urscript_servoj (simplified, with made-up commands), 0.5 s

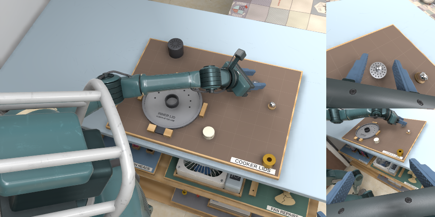R joints -29 54 60 128 -58 86 -42, 301 -321 253, 39 76 -52, 89 -45 1, 110. L joints 56 15 -63 69 -155 43 35, 688 24 51, 76 -31 -57, -37 -93 0, 50. Torso joints 359. Base. Camera 56 -288 1013, 31 42 -85, 68 -72 -10
right: servoj([-0.5066, 0.9492, 1.0404, 2.2345, -1.0102, 1.4965, -0.7252])
right: rq_move(0)
left: servoj([0.9742, 0.2548, -1.0967, 1.1977, -2.7049, 0.7485, 0.6192])
left: rq_move(139)
set_torso([0.359])
set_base([0.000, 0.000, 0.0000])

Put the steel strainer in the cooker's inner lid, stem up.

left: servoj([0.9570, 0.2583, -1.0971, 1.2029, -2.7234, 0.7385, 0.6298])
left: rq_move(255)
set_base([0.000, 0.000, 0.0001])
